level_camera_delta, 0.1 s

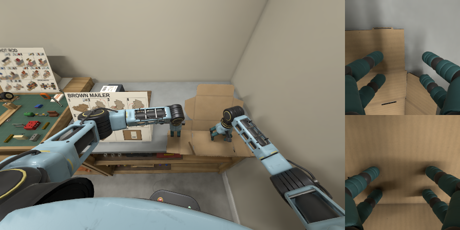R 283 636 336, 0 100 0, -100 0 4, 60, tips 18 -38 131, 19 38 131, -19 37 131, -19 -38 131. L 20 611 373, 1 97 24, 3 -24 97, 50, tips 18 33 131, 19 -33 131, -19 -33 131, -19 33 131. Base. Camera 1433, 0 78 62, 100 0 0

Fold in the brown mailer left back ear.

R500511500500500500501t499502501i500502501m500500501r500502501 L505511529508500500499i500500500m500500500r500499500 B500500500
